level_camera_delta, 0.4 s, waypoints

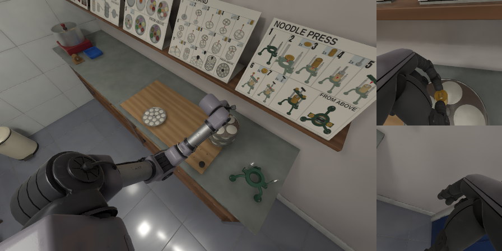R 478 567 -134, 7 99 -11, 89 -1 45, 96, tips 15 -12 123, 26 105 124, 5 106 125, -16 106 122, -40 102 103. L 206 612 455, 43 89 -15, -19 -7 -98, 7, tips 15 -30 108, 22 -59 109, 5 -45 63, -12 -43 56, -28 -40 51. Base. Head 56 57. Camera 850, 0 84 55, 100 0 0

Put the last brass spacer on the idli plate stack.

R500500500t500500500 L501510500500500500493t501493498i500507497m500500500r500500500l500500500 B500500500
